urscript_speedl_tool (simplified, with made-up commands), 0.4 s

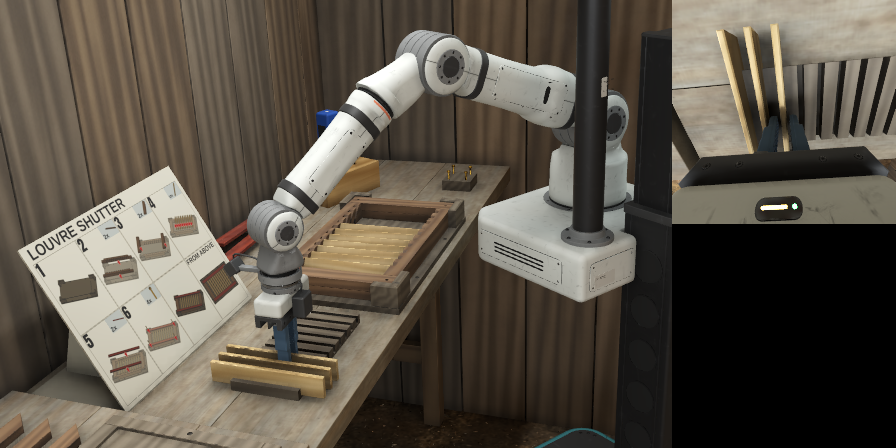R -131 728 1303, 0 100 0, 38 0 93, 16. Base. Camera 769, -3 36 93, 100 7 0

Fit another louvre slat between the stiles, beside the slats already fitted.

speedl(in_tool([0.000, -0.001, 0.001, 0.00, 0.00, 0.00]), a=5)
rq_move(255)
set_base([0.000, 0.000, 0.000])
